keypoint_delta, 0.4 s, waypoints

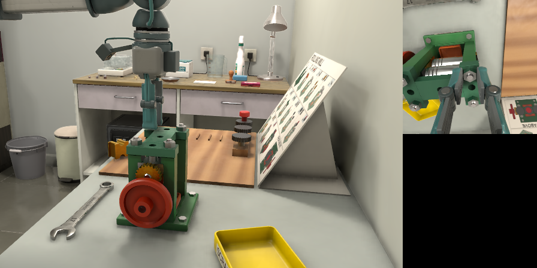R -86 173 685, 0 100 0, 21 0 98, 20. Base. Camera 336, 1 28 96, 100 -3 0

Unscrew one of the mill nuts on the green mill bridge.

R500500500492500490508500509
